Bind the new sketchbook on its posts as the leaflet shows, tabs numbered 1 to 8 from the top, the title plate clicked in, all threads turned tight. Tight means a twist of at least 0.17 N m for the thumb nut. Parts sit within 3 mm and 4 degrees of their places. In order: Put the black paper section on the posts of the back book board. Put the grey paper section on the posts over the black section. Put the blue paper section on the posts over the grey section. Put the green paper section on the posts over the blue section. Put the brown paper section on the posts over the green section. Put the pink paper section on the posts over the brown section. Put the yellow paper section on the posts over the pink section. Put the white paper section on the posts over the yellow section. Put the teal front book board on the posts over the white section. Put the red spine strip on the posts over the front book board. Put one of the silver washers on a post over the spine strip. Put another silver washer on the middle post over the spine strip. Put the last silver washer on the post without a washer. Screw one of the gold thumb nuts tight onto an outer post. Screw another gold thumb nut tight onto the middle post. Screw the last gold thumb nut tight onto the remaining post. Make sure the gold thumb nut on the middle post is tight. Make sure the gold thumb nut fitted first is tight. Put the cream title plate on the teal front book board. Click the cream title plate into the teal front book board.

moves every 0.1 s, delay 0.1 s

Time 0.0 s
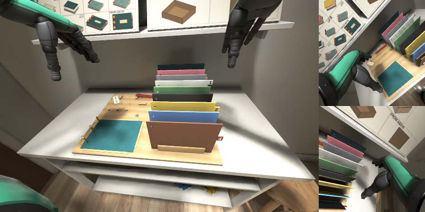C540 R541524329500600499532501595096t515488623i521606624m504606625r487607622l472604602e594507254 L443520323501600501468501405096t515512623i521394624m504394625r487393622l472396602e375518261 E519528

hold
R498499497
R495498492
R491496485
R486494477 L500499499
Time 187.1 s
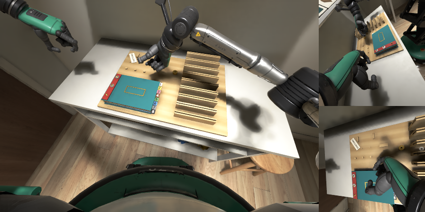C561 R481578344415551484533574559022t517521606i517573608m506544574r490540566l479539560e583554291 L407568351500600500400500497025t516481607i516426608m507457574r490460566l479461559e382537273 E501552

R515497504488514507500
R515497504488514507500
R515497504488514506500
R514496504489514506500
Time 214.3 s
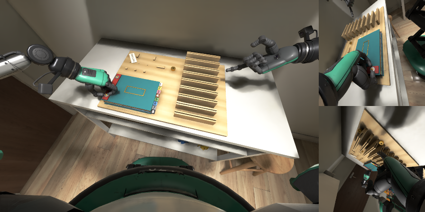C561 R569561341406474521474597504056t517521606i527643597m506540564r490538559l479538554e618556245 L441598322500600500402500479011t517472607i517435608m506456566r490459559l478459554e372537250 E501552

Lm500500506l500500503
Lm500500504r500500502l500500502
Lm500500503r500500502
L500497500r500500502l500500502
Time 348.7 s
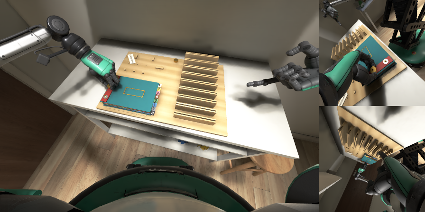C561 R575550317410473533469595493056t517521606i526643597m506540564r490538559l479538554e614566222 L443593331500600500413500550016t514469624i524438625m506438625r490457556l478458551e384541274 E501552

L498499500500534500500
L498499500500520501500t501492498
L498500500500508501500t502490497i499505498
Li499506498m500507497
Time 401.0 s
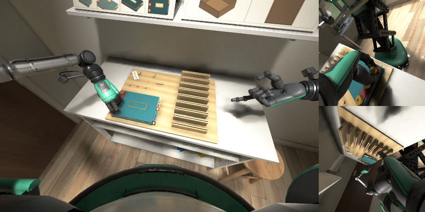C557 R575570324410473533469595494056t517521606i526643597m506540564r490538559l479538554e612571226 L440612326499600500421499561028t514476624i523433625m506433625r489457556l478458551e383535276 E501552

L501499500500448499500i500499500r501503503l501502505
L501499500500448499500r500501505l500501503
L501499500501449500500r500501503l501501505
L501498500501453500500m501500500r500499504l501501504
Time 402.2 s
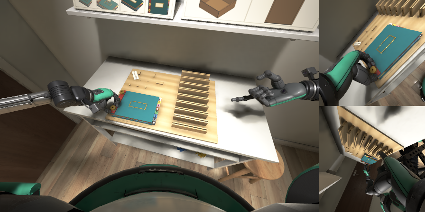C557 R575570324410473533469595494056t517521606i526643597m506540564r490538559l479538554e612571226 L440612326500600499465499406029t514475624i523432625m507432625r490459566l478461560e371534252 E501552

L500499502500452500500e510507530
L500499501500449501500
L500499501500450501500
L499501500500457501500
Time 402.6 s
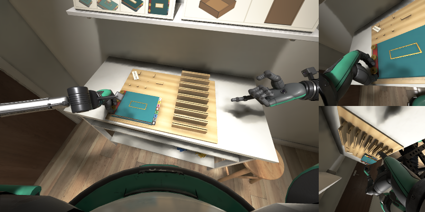C557 R575570324410473533469595494056t517521606i526643597m506540564r490538559l479538554e612571226 L441612326501600500533499406029t514475624i523432625m507432625r490460566l478461560e377539266 E501552

L499500500500466501500e520509531
L500500500499479501500
hold
hold
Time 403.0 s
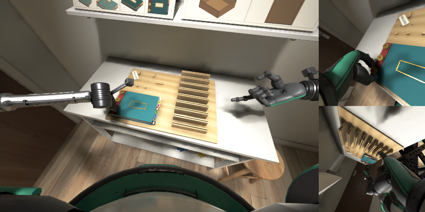C557 R575570324410473533469595493056t517521606i526643597m506540564r490538559l479538554e612571226 L441612326501600501567500426029t515475624i523432625m507432625r490460566l478461560e382541273 E501552

hold
hold
Lt500497500i500501500m500502500
Lt500495500i500504500m500505500
Lt500495500
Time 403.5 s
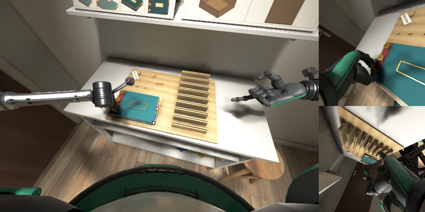C557 R575570324410473533469595494056t517521606i526643597m506540564r490538559l479538554e612571226 L440612326500600500568499427026t515474624i523432625m507433625r490460566l478461560e382541274 E501552

Lt500495500i500504500m500505500
Lt500498500i500504500m499500500
Lt500501500i500504500
Li500502500
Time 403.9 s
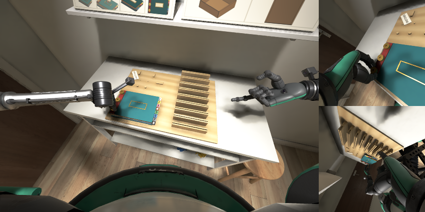C557 R575570324410473533469595494056t517521606i526643597m506540564r490538559l479538554e612571226 L441612326500600500568499427020t515471625i524437625m506435626r490460566l478461560e382541274 E501552

Lt501493498m500504499l500500499
Lt501488497i499503498m500506498r500500497l501500497
Lt501492499i500502499m500504499
L500499500500501500500t501493499i499503499m500504499r500500497l501500497
L500499500500510500500t501492498i499504499r500500497l500500498
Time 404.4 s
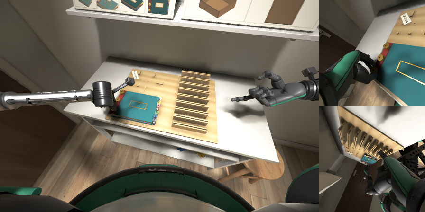C557 R575570324410473533469595494056t517521606i526643597m506540564r490538559l479538554e612571226 L441612326500600500568499427018t515470625i524438625m506436625r490460563l479461557e382541274 E501552

L500500500500521500500t501491497m500505498l500500498
L499500499500535500500r500500497l500499498
L500500499500546499500t499491498l501499498
L500500498500551499500t499490497m500505498r500499497l501499498
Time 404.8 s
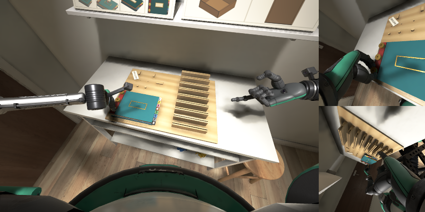C557 R575570324410473533469595494056t517521606i526643597m506540564r490538559l479538554e612571226 L440612326500600499536499407017t516469624i523438625m506437625r490460560l479460554e375538263 E501552

L500500498500552499500t499489497i500505499m500506498l500499498
L500501498500547499500t499488497r500499498
L500501498500541499500i499506498m500508497l500499498
L499501498500538499500r499499499
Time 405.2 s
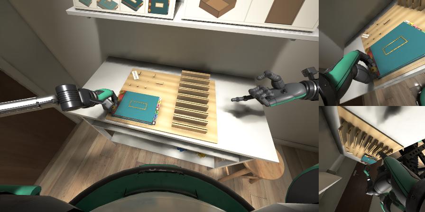C557 R575570324410473533469595494056t517521606i526643597m506540564r490538559l479538554e612571226 L440612325499600499467499406016t516468624i524438625m506436625r490459557l479459552e371534251 E501552

L499501498500536499500
L499501499499535499500
L499501499499536499500r500499499
L499501499499538499500e504497517
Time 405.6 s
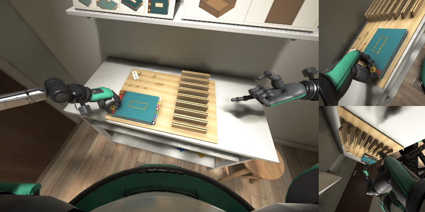C557 R575570324410473533469595494056t517521606i526643597m506540564r490538559l479538554e612571226 L440612326499600500424499435016t515468624i523438625m506436625r490458557l478458551e371534251 E501552

L499501498499539499500
L499501499499543500500
L499501499499548500500
L498501499499552499500
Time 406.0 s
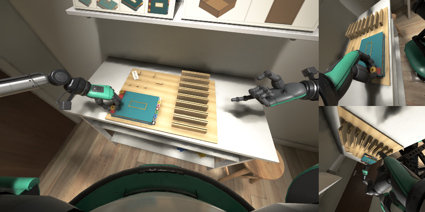C557 R575570324410473533469595494056t517521606i526643597m506540564r490538559l479538554e612571226 L440612326499600500402499479016t515468624i523438625m506436625r490457556l478458551e373533259 E501552

L498501499499553499500
L498501500500553500500e525504540
L498501500500553501500
L498501500499553501500
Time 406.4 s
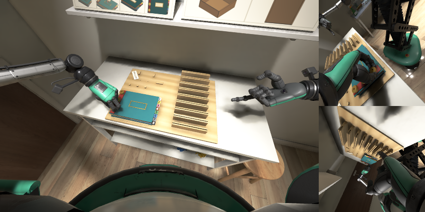C557 R575570324410473533469595493056t517521606i526643597m506540564r490538559l479538554e612571226 L440612326500600501420500560016t515468624i523439625m506436625r490457556l478458551e384536278 E501552

L498501500499552501500e529501532
L499501501500547500500t500489496i500503499
L499501501500539501500
L499500500500526501500
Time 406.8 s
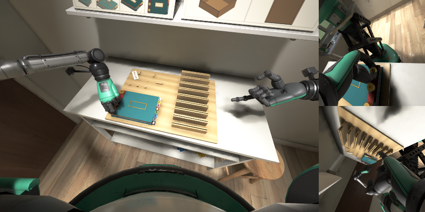C557 R575570324410473533469595493056t517521606i526643597m506540564r490538559l479538554e612571226 L439612326501600501479500598016t514469624i523439624m506436625r490457556l478458551e394536288 E501552

L498500500500512501500
hold
hold
L499500499500498500500t500491498i500502500m500506498
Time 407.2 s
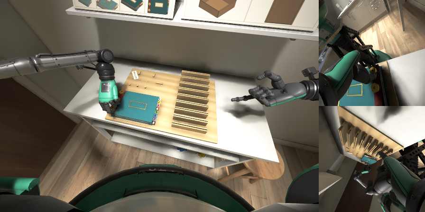C557 R575570324410473533469595494056t517521606i526643597m506540564r490538559l479538554e612571226 L439612326500600500496500600016t514469624i524440624m506436625r490457556l478458551e396536290 E501552

L499500499500495500500t500497499i500501500m500502499
L499500500500486500500t500501500i500499500m500499500
L499500500500476500500t500501500i500498500e490499491
L500500499500463500500t501501500i500497500m500498500
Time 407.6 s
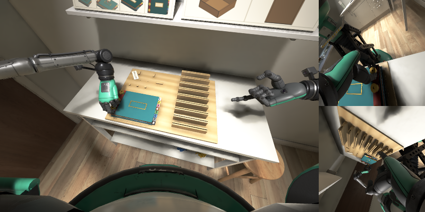C557 R575570324410473533469595494056t517521606i526643597m506540564r490538559l479538554e612571226 L439612326500600500483500598018t513470624i524439624m506435625r490457556l478458551e393537288 E501552

L500500499501453500500t501502500i500497500m500498500
L500500499501449500500t501503500i500497500m500498500e473497472
L501499500500448500500t500502500
L502499500500447500500r500500501
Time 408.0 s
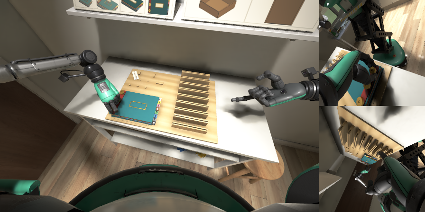C557 R575570324410473533469595494056t517521606i526643597m506540564r490538559l479538554e612571226 L439612326499600500426499567024t514473624i524436625m506432626r490457556l478458551e384536277 E501552

L502499500500447500500i500499500r500501502l500501501
L501499500501447500500i500499500
L501499500501448500500r500500502l500501501
L501499500501452499500t500501500i500499500r500500503l500500501
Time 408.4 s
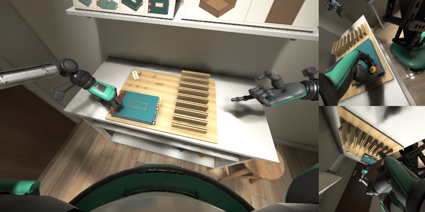C557 R575570324410473533469595494056t517521606i526643597m506540564r490538559l479538554e612571226 L439612326498600499400498497026t514474624i524434625m506432626r490458558l478459552e374535261 E501552

L501499500501457500500r500500503l500500502
L501499500501461500500
L501498500501463500500
L501499499501464500500t501500500i500499500r500500502l500500502
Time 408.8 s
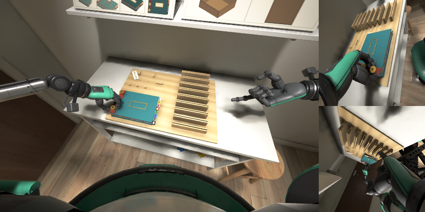C557 R575570324410473533469595494056t517521606i526643597m506540564r490538559l479538554e612571226 L439612326499600499420499440027t514474624i524433625m506432626r490458561l478459554e371533251 E501552

L501499500500464500500i500499501l500500503
L500499501500464500500r500500502l501501504
L500499501501463500500r500500502l501502503
L501499501501459500500l501501503
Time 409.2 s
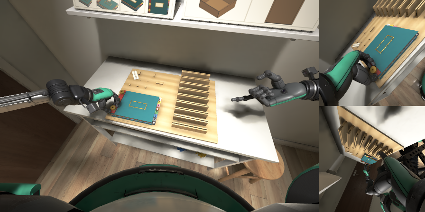C557 R575570324410473533469595494056t517521606i526643597m506540564r490538559l479538554e612571226 L440612325500600499460499408027t515474624i524432626m506432626r490458563l478460557e371534251 E501552

L500499502501453500500r500500502
L500499502501449501500i500499500r500501501e514511537
L500500501500447501500r500501501
L500500501500453501500
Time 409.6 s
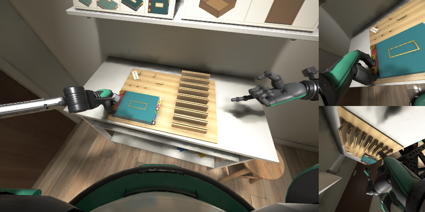C557 R575570324410473533469595494056t517521606i526643597m506540564r490538559l479538554e612571226 L440612326501600500526500404028t515474624i524432626m506432626r490459565l479461560e376539264 E501552

L500501500500462501500r500501501
L500500500500475501500e515507523
hold
L499500500499497501500
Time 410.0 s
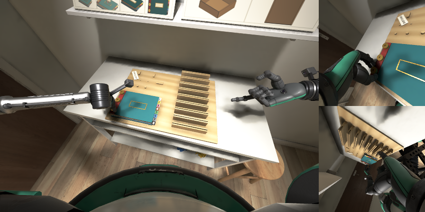C557 R575570324410473533469595493056t517521606i526643597m506540564r490538559l479538554e612571226 L440612326501600501568500427028t515474624i524431626m506432626r490460566l479461560e382542273 E501552

hold
Li500501500m500501500
Lt500496501i500506500m500506500
hold
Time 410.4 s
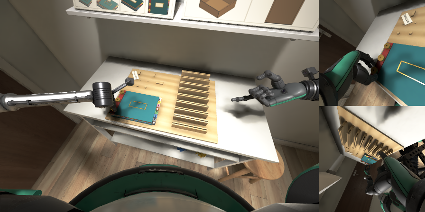C557 R575570324410473533469595494056t517521606i526643597m506540564r490538559l479538554e612571226 L440612326500600500569500427025t515474624i524433626m506433626r490460566l479461560e382542273 E501552

Lt500495500i500506500m501506500
Lt500500499i500506500m501506500
Li500506499m500501499
Lt500494499i499502499m500503498
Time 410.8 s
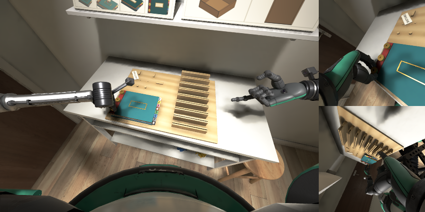C557 R575570324410473533469595494056t517521606i526643597m506540564r490538559l479538554e612571226 L440612326500600500569500427019t515473625i524440626m507438626r490460566l479461560e382542273 E501552

Lt501488498i499502499m499504498r500500498l500500498
Lt501484496i499504498m500506498r500500497
L500499499500507500500t501488497m500505498r500500497l501500497
L500500500500518500500r500500497
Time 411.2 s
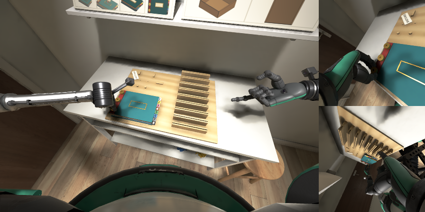C557 R575570324410473533469595494056t517521606i526643597m506540564r490538559l479538554e612571226 L440612326500600500566500425017t516470624i524439625m507438626r490460564l479461557e381542273 E501552

L500500500500531499500r500500497l501499498
L500500499500543499500t500489497r500500497l500500498
L500500499500550499500t500488497m499506498r500500497l500500498
L500500498500552500500t500487497i499506499r500500497l500500498
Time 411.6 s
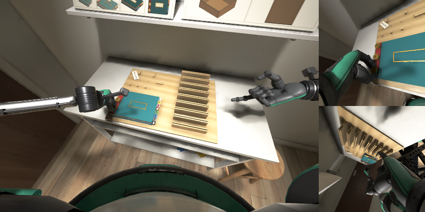C557 R575570324410473533469595494056t517521606i526643597m506540564r490538559l479538554e612571226 L440612326500600499515499401017t516470624i524439625m506438625r490460560l479460555e374538259 E501552

L500500498500549499500t500486496i498507498m499507497r500499497l500499498
L500501498500543499500m500508497l500499498
L499501498500539499500t499488496i498508497l500499498
L499501498499537499500r499499499
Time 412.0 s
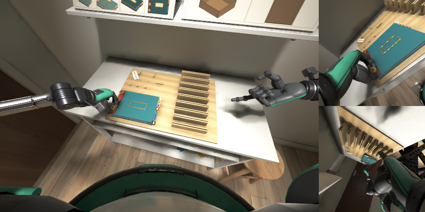C557 R575570324410473533469595494056t517521606i526643597m506540564r490538559l479538554e612571226 L440612326499600500452500412016t516469624i523438626m506437626r490459557l479459552e371534249 E501552

L499501498499536499500
L499501498499535499500
L499501498499537500500t500488497i499508498r500498499l500499499e504500515
L499501498499539500500
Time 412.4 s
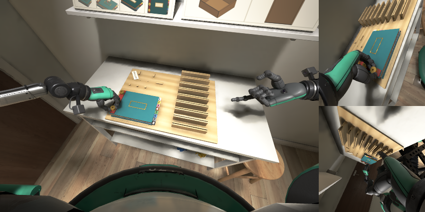C557 R575570324410473533469595494056t517521606i526643597m506540564r490538559l479538554e612571226 L440612326499600500415499448017t515469624i523438625m506437626r490458556l478459551e371534253 E501552

L499501498499542499500
L498501498499547499500
L498501499498551500500e517504538
L498501499498552500500
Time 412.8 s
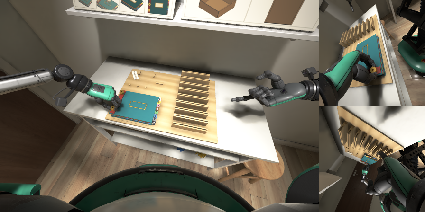C557 R575570324410473533469595494056t517521606i526643597m506540564r490538559l479538554e612571226 L440612326499600501401499511016t515469624i524438626m506437626r490457556l478458551e376536265 E501552

L498500499499553500500
L497501499499553500500e526504538
L497501500499553501500
L497500500499552501500
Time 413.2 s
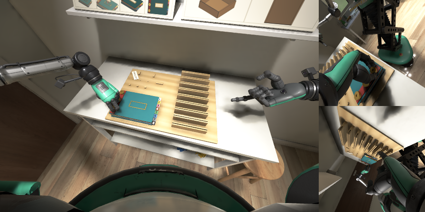C557 R575570324410473533469595493056t517521606i526643597m506540564r490538559l479538554e612571226 L440612326500600501436499577016t514469624i524439626m506437626r490457556l478458551e386537280 E501552

L497500500499550501500e526500527
L498500500499542501500
L498500500499530501500
L498500500500516501500
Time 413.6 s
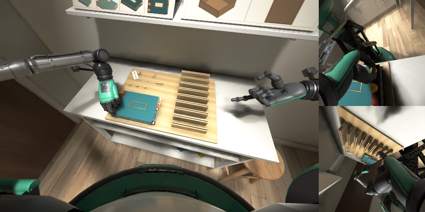C557 R575570324410473533469595493056t517521606i526643597m506540564r490538559l479538554e612571226 L440612326501600500491500600016t513470624i523440625m506437626r490457556l478458551e395537289 E501552

Lt503487496m500509496
hold
hold
L498500500500498501500t502491498i500504499m500506498
L498500500500495501500t500498500i500501500m500501500
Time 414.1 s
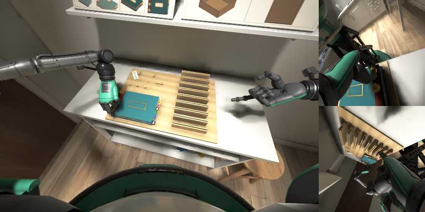C557 R575570324410473533469595494056t517521606i526643597m506540564r490538559l479538554e612571226 L440612326500600500496500600016t513470624i523440625m506438625r490457556l478458551e395537290 E501552

L498500500500486500500t500501500i500499500m500499500
L498500500500475500500t500501500i499498500m500499500e490499492
L499499500500462500500t500502500i500497500m500498500
L500499500500453500500t500502500i500497500m500498500
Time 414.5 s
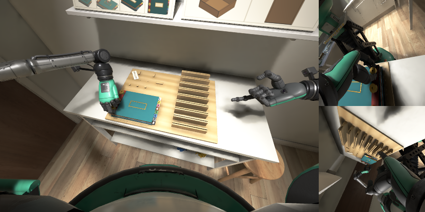C557 R575570324410473533469595494056t517521606i526643597m506540564r490538559l479538554e612571226 L439612326500600500471500596020t513472625i523438625m506435626r490457556l478458551e391537286 E501552

L501499499500448500500t501504500i500494500m500497499r500501502l500501501
L501499499500447500500t502503500r500503503l501503503e472495466
L501499500500447500500t502501500r500501505l500501504
L501499499500447500500r500501503l500501503
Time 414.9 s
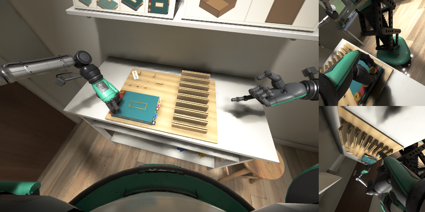C557 R575570324410473533469595494056t517521606i526643597m506540564r490538559l479538554e612571226 L439612326499600500415499552028t514475625i523432625m506431625r490459558l478460553e381536273 E501552

L501499499500447500500r500500502l501501506
L502498499501447499500m500501500r500500502
L502498500501451499500r500500502
L501499500500455500500r500500502
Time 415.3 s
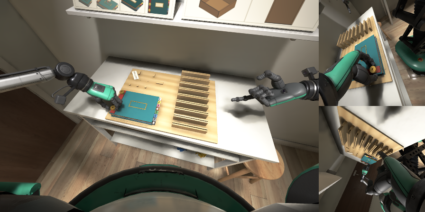C557 R575570324410473533469595494056t517521606i526643597m506540564r490538559l479538554e612571226 L439612326499600500402499480028t515475625i523432625m506431625r490459562l479461559e373535257 E501552

L501499500500459500500r500500502
L501499500501462499500r500500502
L501499500501464499500r500500502
L501499499500465500500
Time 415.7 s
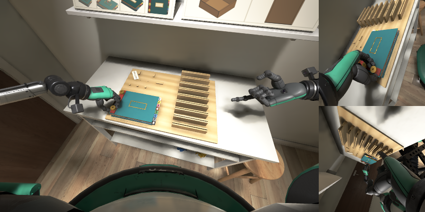C557 R575570324410473533469595494056t517521606i526643597m506540564r490538559l479538554e612571226 L439612326500600499429499429028t515475625i523432625m506432625r490459565l479461559e371534250 E501552

L501499500500464501500
L500499501501462501500
L500499502501458500500e505503517
L500499502501452500500
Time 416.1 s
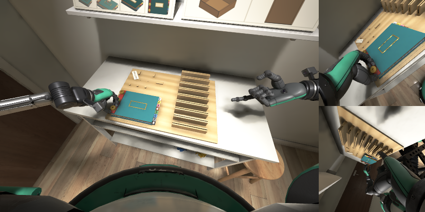C557 R575570324410473533469595494056t517521606i526643597m506540564r490538559l479538554e612571226 L440612325500600499475499403028t515475625i523432625m506432625r490459565l479461559e371535252 E501552

L499499502501449501500
L500500501500448501500
L500500500500454501500
L500500500500463501500e520510533
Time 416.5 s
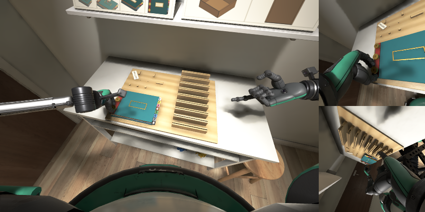C557 R575570324410473533469595494056t517521606i526643597m506540564r490538559l479538554e612571226 L440612326501600500537499407028t515475625i523432625m506432625r490459565l479461559e376538264 E501552

L500501500500476501500
L500500500
hold
hold
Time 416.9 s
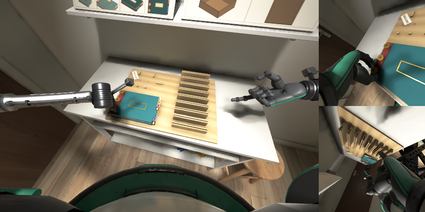C557 R575570324410473533469595494056t517521606i526643597m506540564r490538559l479538554e612571226 L440612326500600501568500427028t515475625i523432625m506432625r490459565l479461559e382542273 E501552

Lt500498500i500501500m500501500
Lt500494500i500505500m500505500
Lm500505500
Lt500497500i500506500m500505500
Lt500500499i500506500m500505500
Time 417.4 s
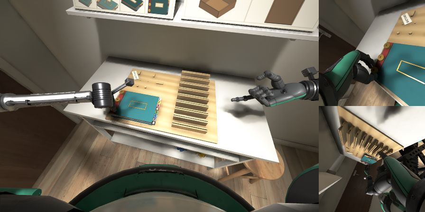C557 R575570324410473533469595494056t517521606i526643597m506540564r490538559l479538554e612571226 L440612326500600500568500427020t515472625i523436626m506436625r490459565l479461559e382542273 E501552

L499500500t500497499i500501499m500501499
Lt501491498i500502499m500502499l500500499
Lt502485497i499504498m500503498r500500497l500500498
Lt502484496i499506498m500505498l501500497
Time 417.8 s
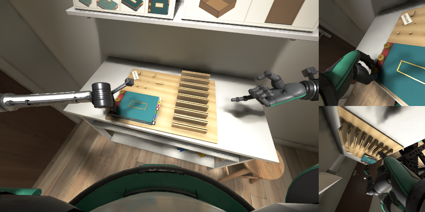C557 R575570324410473533469595494056t517521606i526643597m506540564r490538559l479538554e612571226 L440612326500600500568500427019t515471625i524437625m506438625r490459565l479461559e382542273 E501552

L500500500500508500500r500500497
L499500501500519500500t501486496m499506498r500500497l501499497
L499500500500532500500
L500500500500544500500r500500497l500500498
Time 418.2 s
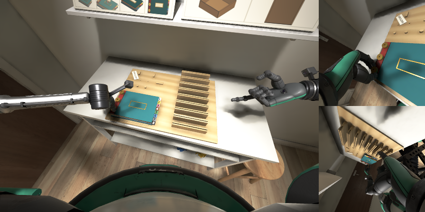C557 R575570324410473533469595494056t517521606i526643597m506540564r490538559l479538554e612571226 L440612326500600500553500416017t515470625i524438625m506438625r490459561l479461555e378540267 E501552

L500500500499551499500m500505498r500500497l500500498
L500501499499553499500
L500501499500549499500
L501501499500543499500t500487496i499507498r500499498l500499499
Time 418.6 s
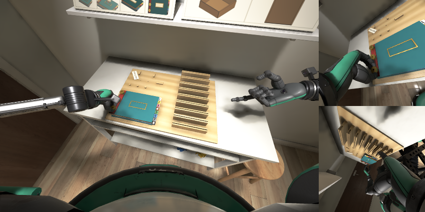C557 R575570324410473533469595494056t517521606i526643597m506540564r490538559l479538554e612571226 L440612326499600499485499401017t516469624i524437625m506438625r490459558l479460553e372535252 E501552

L501501499500539499500
L500501498500536499500
L500501498500535499500r499499499l500499499
L500501499500536499500
